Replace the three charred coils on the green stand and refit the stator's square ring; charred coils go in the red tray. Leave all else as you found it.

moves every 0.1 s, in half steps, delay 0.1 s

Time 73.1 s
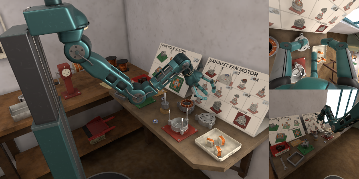C529 R587642473562575476504467406045t500469653i527515652m473516652e495627463

R499500503 B503500472
B502500483
R497498505
hold
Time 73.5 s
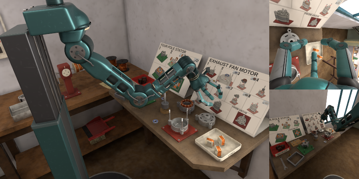C529 R588642464561575473498467406045t500469653i527515652m473516652e496627459

hold
R500500500
hold
hold
R496506489504502499500t500497499i502501500m498501500
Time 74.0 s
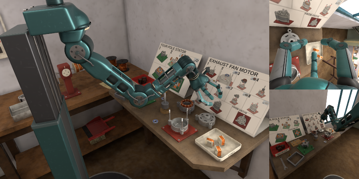C529 R588642464561575473498467406045t500469653i527515652m473516652e496627460

R492514475507508496500
R484528450517518495500t500498500i502501500
R480536429527528498500
R475544415533542511500
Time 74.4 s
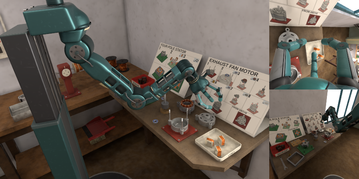C529 R587645459561575473492473404050t500466652i529516652m471517652e493630457

R477544413536554526500
R482542422530556543500
R487536431523552553500
R489536438514546558500
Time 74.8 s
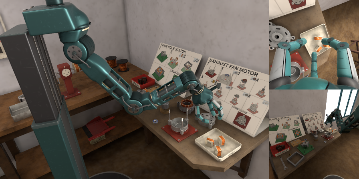C529 R581656440531592476457491410050t500466653i529517652m471517652e497626447

R491534444509540556500
R492530461505530542500
R494526475503520529500
R496520489501510516500
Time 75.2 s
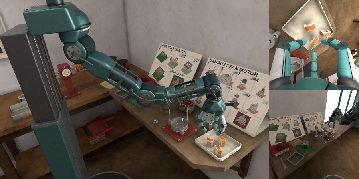C529 R578662430493597479441479422050t500466653i529517652m471517652e508614442

R499512496501504508500
R498508501
R500502500500500500500
hold
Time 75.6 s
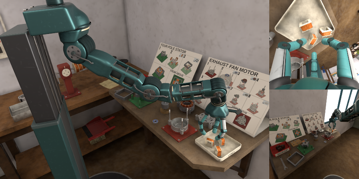C529 R577665429484597480439474425050t500466653i529517652m471517652e511608441

hold
R502510508
R502522514
R502534512500498500500
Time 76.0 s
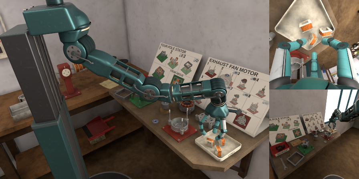C529 R577666429484597480439474425050t500466653i529517652m471517652e511608441

R502542506
R501538502
R500528500
R500518500500500500500
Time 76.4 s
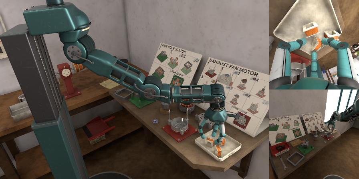C529 R577674431484597480440474425050t500466653i529517652m471517652e512608442

R500510500
hold
R500502500
R500502500
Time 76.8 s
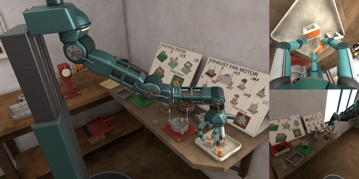C529 R578676431484597480440474425050t500466653i529517652m471517652e512607442

hold
Rt500503500i498499500m502499500
Rt500505500i496498500m504498500
Rt500505500
Rt500505500i496498500m504498500
Rt500505500i496498500m504498500
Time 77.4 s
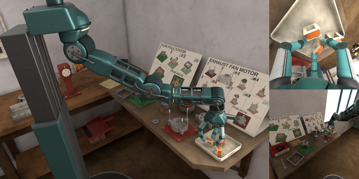C529 R578677431484597480440474425042t500471653i526515652m474515652e512607442

Rt500501500i499500500m501500500
Rt500505498i492495497m508495497
Rt500511495i483490492m517490492
Rt500516492i477487488m523487488
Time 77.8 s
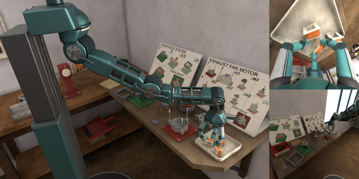C529 R578677431484597480440474425036t500477651i524514652m476514652e512607442

hold
Rt500504498i479488489m521488489
Rt500499501i481489490m519489490
Rt500497502i482489491m518489491
Ri482490492m518490492
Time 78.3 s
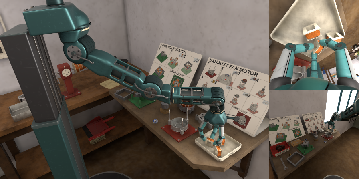C529 R578677431484597480440474425027t500488646i523513652m477513652e512607442

Rt500498501i483490492m517490492
Rm516491493
Rt500499501i484491493
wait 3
R500496500t500499500i485491493m515491493
R500484500
R500466500i486492494m514492494
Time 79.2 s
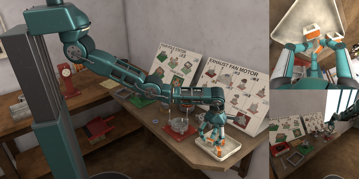C529 R578676431484597480440474425029t500486648i523514652m477514652e512607442

R500434500500496500500i485491493m515491493
R500404500502492499500t500501500i484491493m516491493
R500384500504488499500
R498378501503484497500
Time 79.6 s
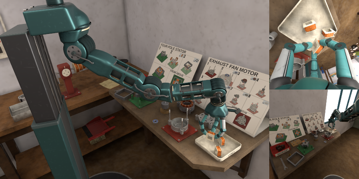C529 R578664431485597480442475423029t500486648i523514652m477514652e511608442

R494388506501484491500
R487408512501484483500t500499500m515491493
R476436531500484475500i485491493
R463460547500484466500i486492494m514492494
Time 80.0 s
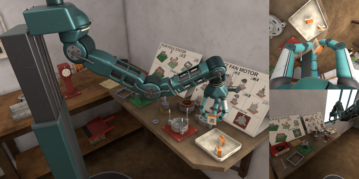C529 R577641432495598480449480416029t500486648i523514652m477514652e512608441

R446482569500480460500i485491493m515491493
R436494583499478456500t500501500i484491493m516491493
R429500594501474462500
R424502599503472470500
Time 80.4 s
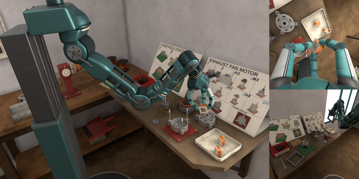C529 R568635445526595481458493410029t500486648i523514652m477514652e498625447

R424502604504472478500
R426502603503472484500t500499500i485491493m515491493
R426502603505472488500
R426502605503472491500i486492494m514492494
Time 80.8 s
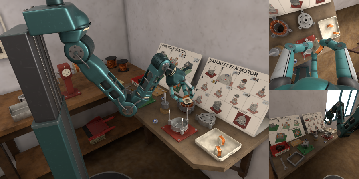C529 R550635469547588491479501402029t500486648i523514652m477514652e479638457

R426502605503470495500i484491493m516491493
R426502603503470497500t500501500
R426502603502472499500
R426500603501472504500
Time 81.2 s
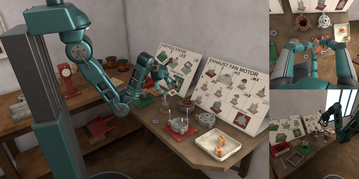C529 R535635491552585502499503400029t500486648i523514652m477514652e469642464

R426500605500472506500
R428500605498474507500t500499500i485491493m515491493
R428500603499474504500
R427500601501474502500i486492494m514492494
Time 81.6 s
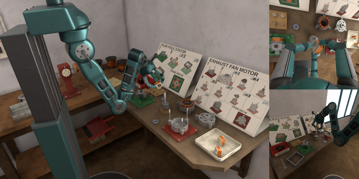C529 R519635513548587511518502402029t500486648i523514652m477514652e466642473

R427500601499476503500i485491493m515491493
R426498603495478506500t500501500i484491493m516491493
R428498605494478508500
R429500602490480509500
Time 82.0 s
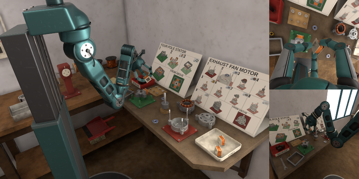C529 R504635535543589516534500406029t500486648i523514652m477514652e463639484

R438506589487484511500
R448516573487488511500t500499500i485491493m515491493
R466538553481492514500
R481560533474494517500i486492494m514492494
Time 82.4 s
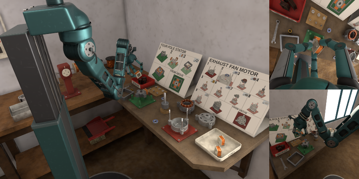C529 R491638553535593511544494411029t500486648i523514652m477514652e461635495

R492564515474496517500i484491493m516491493
R497554505479496513500t500501500
R501538502486498509500
R500524500491498505500
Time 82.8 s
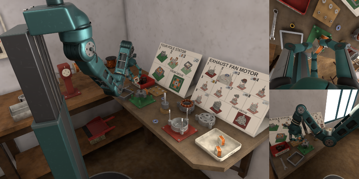C529 R489649556525597496548484414029t500486648i523514652m477514652e461633498

R500510500
Rt500499500i485491493m515491493
R502500499
Ri486492494m514492494
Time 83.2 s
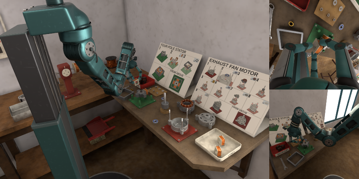C529 R489653556523597492549481415029t500486648i523514652m477514652e461633498

Ri484491493m516491493
Rt500501500
R500502500499500503500
R498512501495500504500
R499524503490500507500
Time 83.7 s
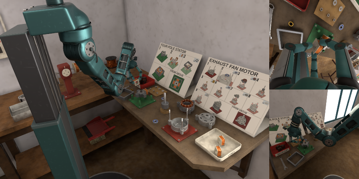C529 R489653556522597491549481415029t500486648i523514652m477514652e462633498

R499538504483498512500t500499500i485491493m515491493
R499546504479498513500
R499552503486500509500i486492494m514492494
R499546503495500504500i484491493m515491493
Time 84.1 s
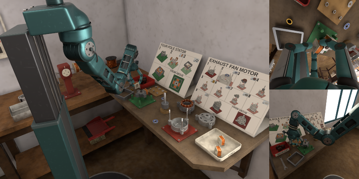C529 R489662556515597479551474418029t500485648i523514652m477514652e463631501

R501534496t500501500m516491493
R502518493
R504508492500500500500
R505502494
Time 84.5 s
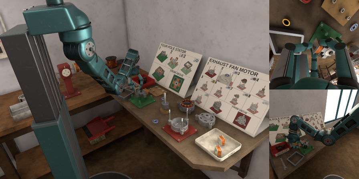C529 R489668555514597478552474418029t500486648i523514652m477514652e463632499

Rt500499500i485491493m515491493
hold
Ri486492494m514492494
Ri484491493m515491493
Rt500501500m516491493
